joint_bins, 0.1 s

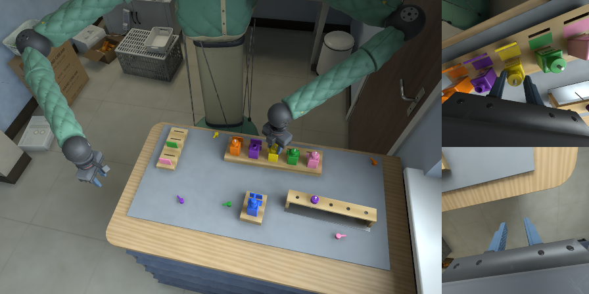R joints 66 58 -80 93 -104 80 -45, 798 -429 140, 0 0 -100, 98 -17 0, 36. L joints 85 54 -113 116 74 -67 22, 642 253 114, 0 0 -100, 70 71 0, 37. Torso joints 889. Base. Camera 1351 106 1159, -56 -6 -82, -3 100 -5

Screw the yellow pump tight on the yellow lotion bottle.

128 128 128 128 128 128 128 83 124 129 133 128 126 126 170 85 128 128 128 128
